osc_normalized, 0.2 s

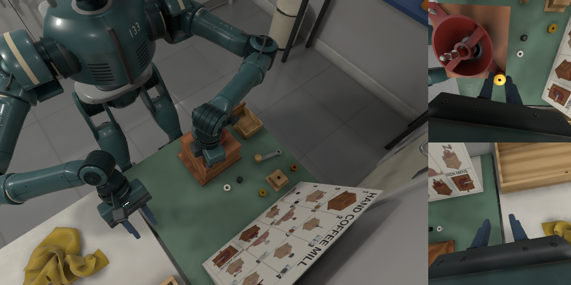R 533 -177 143, 56 6 -83, 10 -99 0, 40. L 469 64 146, 0 0 -100, 99 -15 0, 24. Base. Camera 731 -138 849, -37 31 -87, 58 81 4

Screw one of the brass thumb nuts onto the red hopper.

[0.000, 0.000, 0.000, 0.000, 0.000, 0.000, 0.27, -0.001, 0.001, -0.024, 0.000, 0.000, 0.000, 1.00, 0.000, 0.000, 0.000]
